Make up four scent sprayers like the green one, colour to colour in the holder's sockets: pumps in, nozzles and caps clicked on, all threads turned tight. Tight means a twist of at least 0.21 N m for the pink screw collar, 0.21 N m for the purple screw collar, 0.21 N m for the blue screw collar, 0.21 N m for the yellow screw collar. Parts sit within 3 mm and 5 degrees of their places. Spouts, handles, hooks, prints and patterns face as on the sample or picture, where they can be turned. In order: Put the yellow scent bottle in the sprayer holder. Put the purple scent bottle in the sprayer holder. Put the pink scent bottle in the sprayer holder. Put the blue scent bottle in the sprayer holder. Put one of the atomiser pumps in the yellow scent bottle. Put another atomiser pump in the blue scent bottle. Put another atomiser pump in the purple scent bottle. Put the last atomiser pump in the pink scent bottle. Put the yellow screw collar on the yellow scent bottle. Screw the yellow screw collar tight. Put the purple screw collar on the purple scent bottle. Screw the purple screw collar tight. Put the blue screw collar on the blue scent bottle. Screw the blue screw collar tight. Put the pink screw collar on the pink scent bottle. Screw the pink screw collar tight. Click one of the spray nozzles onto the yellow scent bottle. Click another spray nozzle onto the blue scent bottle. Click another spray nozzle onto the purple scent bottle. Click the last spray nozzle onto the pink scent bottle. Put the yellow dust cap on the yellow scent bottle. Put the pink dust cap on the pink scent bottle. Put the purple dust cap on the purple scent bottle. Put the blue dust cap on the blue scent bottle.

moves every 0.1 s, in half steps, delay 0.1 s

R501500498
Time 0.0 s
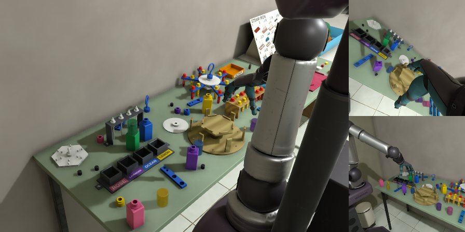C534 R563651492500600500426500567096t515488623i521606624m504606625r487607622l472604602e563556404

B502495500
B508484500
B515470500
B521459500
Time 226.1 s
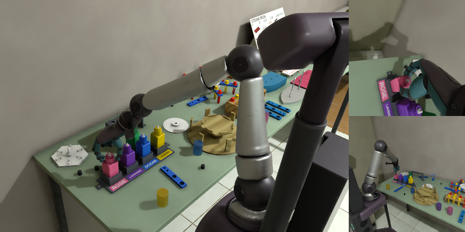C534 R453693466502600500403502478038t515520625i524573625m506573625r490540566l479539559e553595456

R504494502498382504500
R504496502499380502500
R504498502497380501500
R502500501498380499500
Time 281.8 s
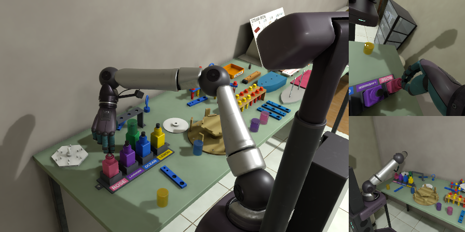C534 R454684468497600494499494400007t515536624i524556625m506559625r490542557l479541552e538623482

hold
Rt501514496i498494498m500493497r500500501
Rt502522491i497489496m500489494
R502502501t503526489i497487495m500487493r500501499
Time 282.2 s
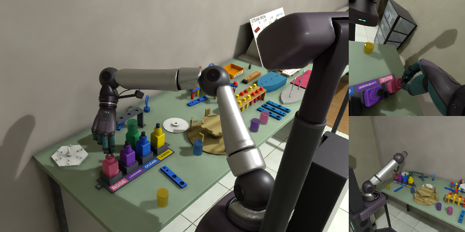C534 R454684468497600494499494400006t515536624i524556625m506558625r490542558l479541552e538623482

R502506501l500501499
R502510501
R502512501r500500499
hold
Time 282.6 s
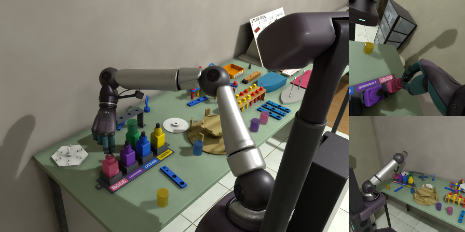C534 R454685468497600494499494400005t515537624i524555625m506559625r490543557l478542552e538623482

hold
R502514501
R502516501
R502520501
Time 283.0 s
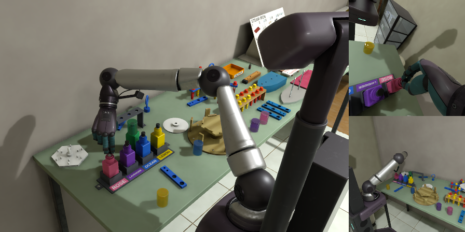C534 R454685468497600494499494400005t515537624i524555625m506559624r490543556l478542551e537624482

R502522501
R503524499t503526489i497487495m499487495
R502526501
R502526501
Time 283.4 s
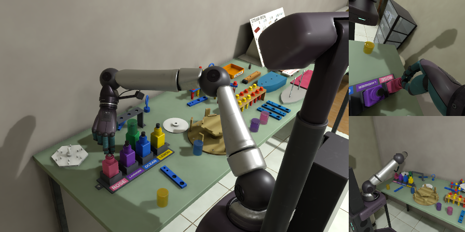C534 R454685468497600494499494400004t515537624i524555625m506559624r490543556l478542551e538624482

hold
hold
hold
R503520499
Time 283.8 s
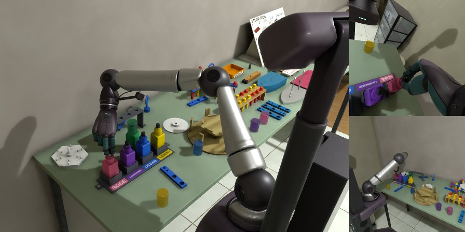C534 R454686468497600494499494400004t516537624i524553625m505558623r490543556l478542551e537624482

R503524499
hold
hold
hold
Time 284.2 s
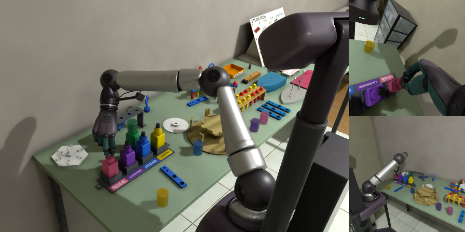C534 R454687468496600494499493400003t516537624i524553625m505557622r490543556l478542551e538624482

hold
R502524501
R502526501
hold
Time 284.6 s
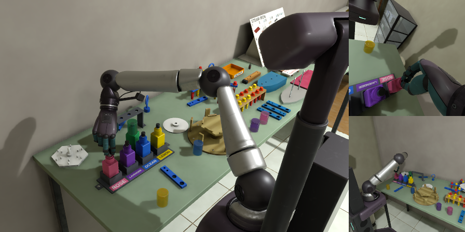C534 R454687468496600493499493400003t517536624i524553625m505557622r490543556l478542551e538624482

R501526503
hold
hold
R501530503
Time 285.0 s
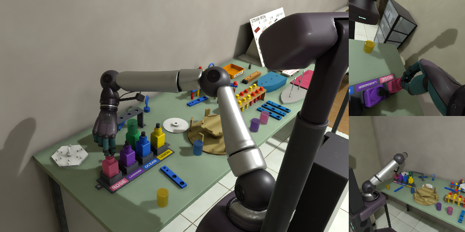C534 R454687468496600493499493400003t518536624i524553625m505557622r490543556l478542551e538624482

R503532503
hold
R503526503
hold
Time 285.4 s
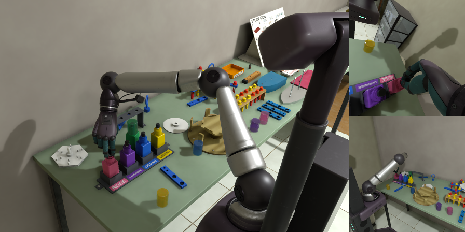C534 R454688467497600493499493400000t519540624i524551624m505559624r490543556l478542551e537625483

hold
R502510501t499512495i499496498m500493497
R503500499t501500500i501500500m500499500
R503498499t500498500i500502500m500502500
Rt500496500i500504500m500504500
